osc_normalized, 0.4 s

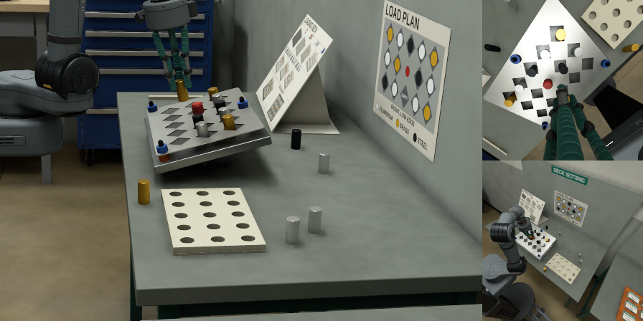R 428 43 1020, 21 -1 -98, -12 -99 -2, 24. Base. Camera 224 -1792 1483, 18 93 -33, 98 -18 5

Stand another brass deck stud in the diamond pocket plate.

[0.131, 0.452, -0.062, 0.002, -0.062, -0.008, 0.77, 0.000, 0.000, 0.000]
